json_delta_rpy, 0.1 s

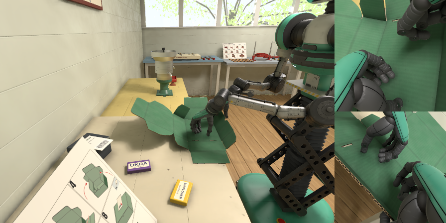R 446 -34 36, 17 6 -98, 94 30 18, 31, tips 17 14 108, 16 78 107, 6 43 74, -10 40 66, -21 39 59. L 530 59 19, -4 5 -100, -64 77 7, 37, tips 15 -21 124, 21 -73 125, 4 -72 125, -12 -73 122, -27 -75 109. Base. Camera 703 856 470, 0 -92 -40, -100 1 -1

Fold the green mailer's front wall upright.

{"right": {"position": {"x": 10.0, "y": -0.1, "z": 3.2}, "rotation": {"roll": -0.9, "pitch": 3.0, "yaw": -0.1}, "grip": 0.30}, "left": {"grip": 0.37}}
